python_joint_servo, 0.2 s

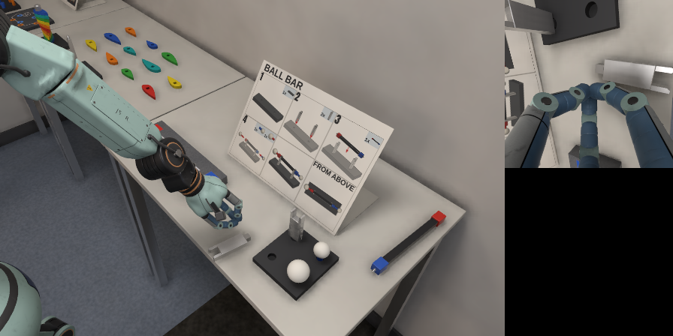R joints 44 27 115 -59 0 -102, 387 -420 83, 33 -43 -84, -38 75 -54, 0, tips 0 -6 147, 7 4 147, -6 4 148. Torso joints 280. Base. Camera -116 -734 820, 63 34 -70, 47 -88 0
arm.servo_j([0.769, 0.466, 2.003, -1.038, 0.006, -1.775])
arm.gripper.move(0.000)
arm.move_thumb(0.000, -0.006, 0.147)
arm.move_index(0.007, 0.004, 0.147)
arm.move_middle(-0.006, 0.004, 0.148)
torso.move(0.280)
base.move(0.000, 0.000, 0.000)

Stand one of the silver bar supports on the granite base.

arm.gripper.move(0.013)
arm.move_thumb(0.000, 0.012, 0.137)
arm.move_index(-0.014, -0.008, 0.133)
arm.move_middle(0.015, -0.009, 0.132)
